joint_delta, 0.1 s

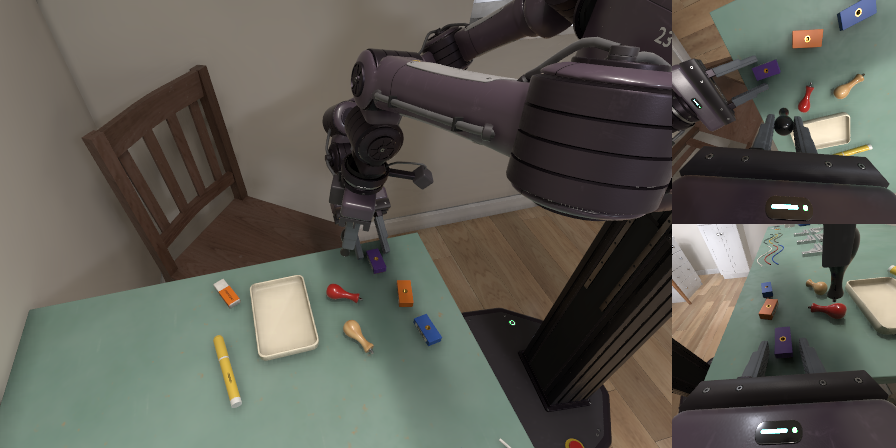R joints 31 45 -51 83 -63 26 -169, 429 -84 18, -11 88 -45, 99 12 -1, 43. L joints 101 6 -110 90 -68 4 157, 482 -38 119, 13 -4 -99, 28 96 -1, 26. Torso joints 732. Camera 570 446 642, -9 -70 -71, -99 14 -1

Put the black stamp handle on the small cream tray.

R505523507507488518499500 L501541478488552449439491
